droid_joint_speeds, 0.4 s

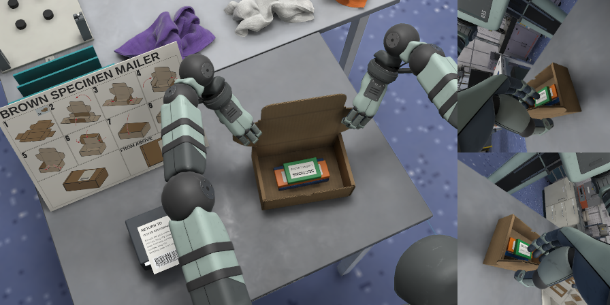R joints 108 12 29 45 -14 -91 -136, 574 -128 166, 14 22 -97, -87 50 -1, 34, tips 13 16 105, 18 63 105, 3 63 105, -10 63 102. L joints 103 14 31 38 -32 -95 -119, 577 139 166, 13 -22 -97, 86 51 0, 36, tips 13 -15 105, 18 -63 105, 3 -63 106, -11 -64 103. Torso joints 695. Base. Camera 48 233 1287, 40 -5 -92, -16 -99 -2

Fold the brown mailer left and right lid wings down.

[0.05, 0.03, -0.02, 0.10, -0.01, 0.06, 0.03, 0.76, 0.000, 0.013, 0.000, 0.000, -0.018, 0.000, 0.000, -0.018, 0.000, 0.000, -0.012, 0.000, 0.05, 0.03, -0.05, 0.11, -0.05, 0.08, 0.06, 0.73, 0.000, -0.011, 0.000, 0.000, 0.015, 0.000, 0.000, 0.018, 0.000, 0.000, 0.018, 0.000, 0.000, 0.000, 0.000, 0.000]
